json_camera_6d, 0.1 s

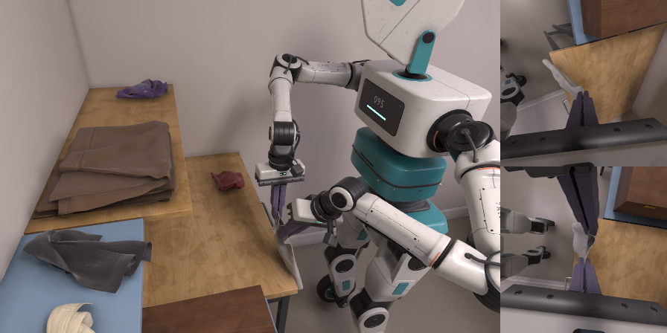R 79 138 952, -2 86 51, -97 11 -22, 3. L 95 183 884, -44 48 76, -90 -18 -40, 3. Base. Camera 1575, 3 -83 -55
{"right": {"position": [0.079, 0.138, 0.952], "rotation": [0.249, 0.495, -0.832, -0.968, 0.110, -0.225], "gripper": 0.003}, "left": {"position": [0.095, 0.183, 0.884], "rotation": [0.055, 0.857, -0.512, -0.899, -0.181, -0.400], "gripper": 0.003}, "base": [0.000, 0.000, 0.000]}

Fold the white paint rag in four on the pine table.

{"right": {"position": [0.060, 0.147, 0.952], "rotation": [0.250, 0.497, -0.831, -0.968, 0.104, -0.229], "gripper": 0.004}, "left": {"position": [0.077, 0.192, 0.883], "rotation": [0.051, 0.853, -0.520, -0.895, -0.192, -0.402], "gripper": 0.003}, "base": [0.000, 0.000, 0.000]}
